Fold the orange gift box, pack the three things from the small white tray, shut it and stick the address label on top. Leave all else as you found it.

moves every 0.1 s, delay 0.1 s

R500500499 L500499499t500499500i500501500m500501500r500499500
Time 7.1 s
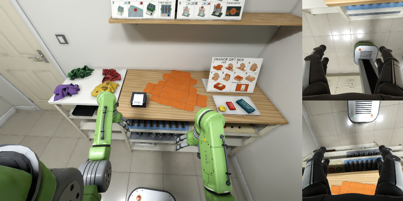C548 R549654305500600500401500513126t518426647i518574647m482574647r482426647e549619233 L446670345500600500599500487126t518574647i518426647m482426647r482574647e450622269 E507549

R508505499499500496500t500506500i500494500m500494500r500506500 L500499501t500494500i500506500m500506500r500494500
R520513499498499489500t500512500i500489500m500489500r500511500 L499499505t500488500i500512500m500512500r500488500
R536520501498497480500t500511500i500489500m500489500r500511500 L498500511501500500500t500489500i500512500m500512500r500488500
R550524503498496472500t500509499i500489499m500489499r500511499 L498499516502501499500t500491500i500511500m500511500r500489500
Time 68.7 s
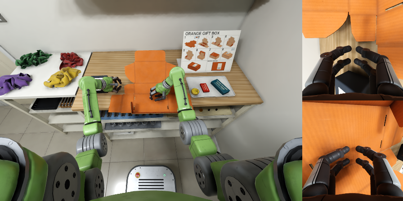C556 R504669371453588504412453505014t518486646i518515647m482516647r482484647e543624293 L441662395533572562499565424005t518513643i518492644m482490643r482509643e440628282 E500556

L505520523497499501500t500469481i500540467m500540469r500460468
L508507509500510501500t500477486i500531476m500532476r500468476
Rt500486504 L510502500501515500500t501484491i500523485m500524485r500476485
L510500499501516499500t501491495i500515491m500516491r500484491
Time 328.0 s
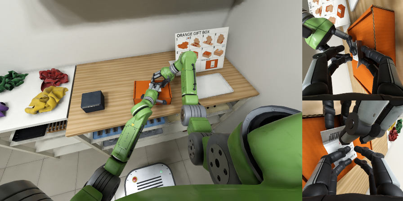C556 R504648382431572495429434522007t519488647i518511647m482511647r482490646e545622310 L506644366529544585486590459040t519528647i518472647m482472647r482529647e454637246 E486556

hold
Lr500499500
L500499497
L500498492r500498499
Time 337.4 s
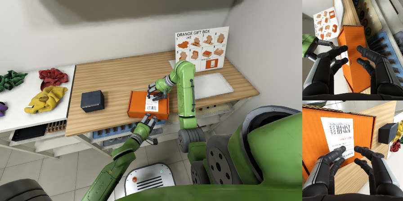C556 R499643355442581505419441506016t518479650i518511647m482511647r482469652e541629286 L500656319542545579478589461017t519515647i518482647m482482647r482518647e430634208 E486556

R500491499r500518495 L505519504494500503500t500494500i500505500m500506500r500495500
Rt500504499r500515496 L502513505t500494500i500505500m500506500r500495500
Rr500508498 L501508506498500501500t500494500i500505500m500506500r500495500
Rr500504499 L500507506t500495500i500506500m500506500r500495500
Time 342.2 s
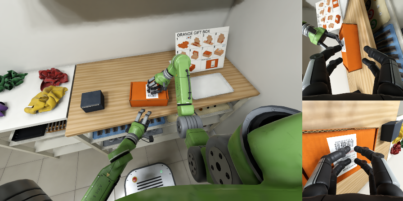C556 R499647369441581498419441497008t519487647i518511647m482511647r482487647e540626299 L492650322535537586486593465054t519535647i518465647m482465647r482535647e430632203 E486556

R501495481r500501500
R501502481t500502499r500502499
R500507490
R500512498
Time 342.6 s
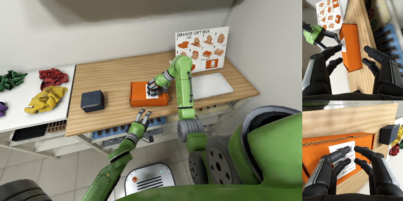C556 R499647364441581498419441497007t518488647i518511647m482511647r482488647e541628295 L492650323535537586486593465054t519535647i518465647m482465647r482535647e430632203 E486556

R500513500
R500509500
R500506498
Rt499496502r500496502
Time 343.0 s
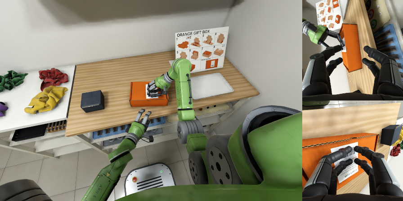C556 R499650364441581498419441497003t519492645i518511647m482511647r482493645e541629294 L491650323535537586486593465054t519535647i518465647m482465647r482535647e430632203 E486556

Rr500494503
Rt500495503
Rt500494503r500493503
Rt500493503r500492503
Rr500491503
Rt500492503r500490504
Rt500491503r500490504
Rr500489504
Rt500491503r500489504 L500501501
Rt500491503r500488504
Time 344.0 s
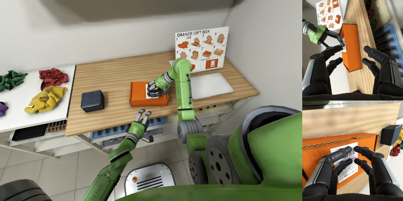C556 R499650364441581499419441496004t518491646i518511647m482511647r482491646e541629294 L491650323535537586486593465054t519535647i518465647m482465647r482535647e430632204 E486556

Rt500490503
Rr500488504
R500506499r500487504
R500504499t500490504
R500498499r500487504
R501491499
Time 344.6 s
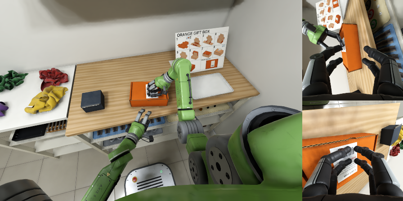C556 R499649364441581498419441497008t518487647i518511647m482511647r482487647e541628295 L492651323535537586486593465054t519535647i518465647m482465647r482535647e430632203 E486556

R501486499
R504481499500501500500t500495500i500503500m500503500r500492501
R517473498500503501500t500497498i500508500m500508500r500498498
R531468496500504502500t500505497i500503500m500503500r500507497e513477495 L500499498e500501500
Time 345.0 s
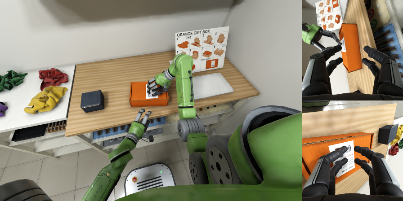C556 R502641363441581499419441499019t518479649i518514647m482514647r482477649e542624294 L492650323535537586486593465054t519535647i518465647m482465647r482535647e430632203 E486556

R539466496500505503500t500501498i500506500m500506500r500503497
R540467496500505503500t500495499i500510500m500509500r500496499
R543472495500506503500t500487500i500515500m500515500r500487500
R544476493500507504500t500486500i500516500m500516500r500485500
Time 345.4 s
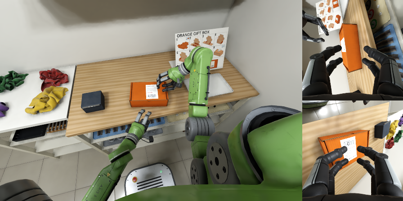C556 R518629362438578505422438505032t518475647i518524647m482523647r482476647e548615291 L491652323535537586486593465054t519535647i518465647m482465647r482535647e430634203 E486556

R546477491500508505500
R541479492500507504500
R525487494i500502500
hold
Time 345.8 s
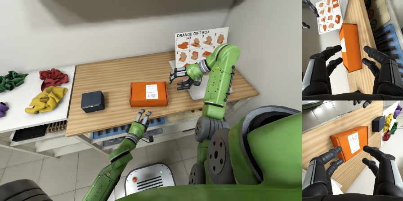C556 R534621360434574511426433512052t518466647i518534647m482535647r482466647e553606286 L491652323535537586486593465054t519535647i518465647m482465647r482535647e430634203 E486556

R500499499500500500500
R499500500
hold
hold
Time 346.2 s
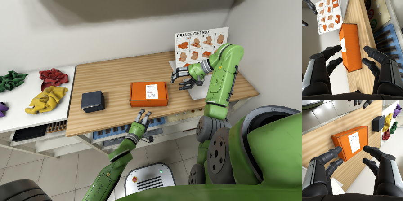C556 R534621360434574511427433512052t518466647i518534647m482535647r482465647e553605286 L491652323535537586486593465054t519535647i518465647m482465647r482535647e430634203 E486556

hold
L500499498
L500499498
hold
hold
